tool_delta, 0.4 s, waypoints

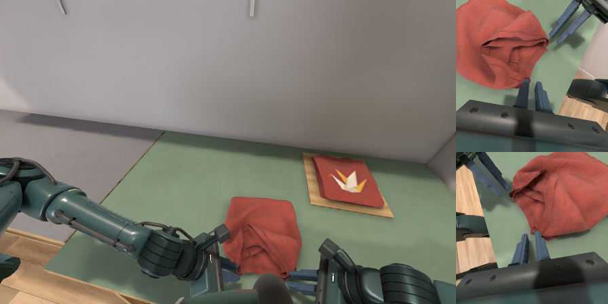R 157 505 145, -56 77 30, 46 -1 89, 14. L 12 502 162, 62 78 10, 17 -1 -98, 13. Base. Head 11 39. Camera 549, 0 63 78, 100 0 0

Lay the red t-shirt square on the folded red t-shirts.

R508501478502499499500 L508501477498499501500
